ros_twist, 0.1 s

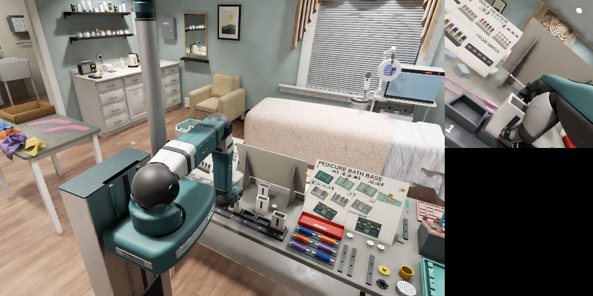R 50 577 97, -7 37 -93, 11 93 36, 55, tips 15 11 124, 21 82 125, 4 82 125. Base. Camera 436 -417 958, -37 80 -46, 90 43 1

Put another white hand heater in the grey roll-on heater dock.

twist: {linear: {x: -0.001, y: 0.003, z: 0.088}, angular: {x: 0.00, y: 0.00, z: 0.00}}
gripper: {position: 0.055}
thumb: {thumb_x: 0.000, thumb_y: 0.000, thumb_z: 0.000}
index: {index_x: 0.000, index_y: 0.000, index_z: 0.000}
middle: {middle_x: 0.000, middle_y: 0.000, middle_z: 0.000}
cmd_vel: {linear: {x: 0.000, y: 0.000}, angular: {z: 0.00}}
